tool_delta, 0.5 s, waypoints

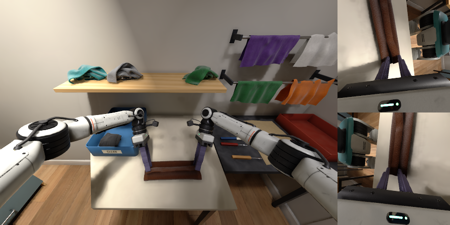R 137 540 275, -23 78 -58, 1 60 80, 29. L -97 539 271, 23 78 -58, 0 -59 -80, 29. Base. Head 0 38. Camera 576, 0 61 79, 100 0 0

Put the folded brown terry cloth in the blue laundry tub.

R504501491500500500500 L502499492502499500500 E497500
